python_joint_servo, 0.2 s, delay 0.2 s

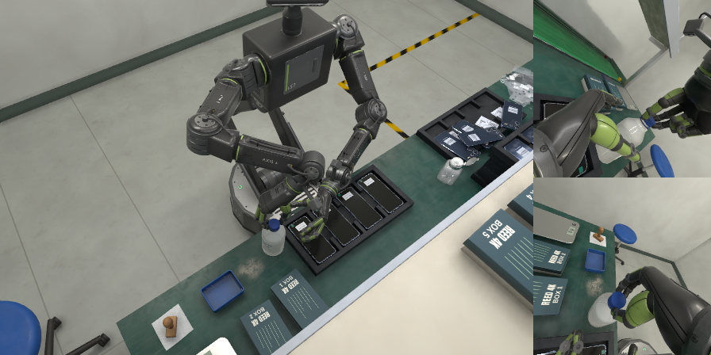R joints 111 52 -111 97 80 -115 154, 467 -391 175, 12 -5 -99, -40 -92 0, 25, tips 16 25 124, 24 66 125, 6 64 125, -10 43 56, -22 42 51. L joints 58 -7 -80 64 41 -2 102, 485 -320 140, -26 -96 -9, -97 26 1, 96, tips 15 10 124, 21 -100 126, 4 -104 125, -13 -105 122, -28 -103 103. Torso joints 321. Camera 856 -711 1129, -46 34 -82, 58 81 2
right.servo_j([1.929, 0.907, -1.939, 1.691, 1.388, -2.000, 2.696])
right.gripper.move(0.025)
right.move_thumb(0.016, 0.025, 0.124)
right.move_index(0.024, 0.066, 0.125)
right.move_middle(0.006, 0.064, 0.125)
right.move_ring(-0.010, 0.043, 0.056)
right.move_little(-0.022, 0.042, 0.051)
left.servo_j([1.016, -0.117, -1.389, 1.113, 0.719, -0.033, 1.773])
left.gripper.move(0.096)
left.move_thumb(0.015, 0.010, 0.124)
left.move_index(0.021, -0.100, 0.126)
left.move_middle(0.004, -0.104, 0.125)
left.move_ring(-0.013, -0.105, 0.122)
left.move_little(-0.028, -0.103, 0.103)
torso.move(0.321)

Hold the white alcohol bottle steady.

right.servo_j([2.081, 1.041, -1.967, 1.896, 1.261, -1.877, 2.286])
right.gripper.move(0.010)
right.move_thumb(0.018, 0.042, 0.120)
right.move_index(0.023, 0.057, 0.124)
right.move_middle(0.005, 0.058, 0.123)
right.move_little(-0.021, 0.042, 0.052)
left.servo_j([1.012, -0.115, -1.384, 1.118, 0.715, -0.036, 1.769])
left.move_thumb(0.015, 0.011, 0.124)
left.move_index(0.021, -0.104, 0.125)
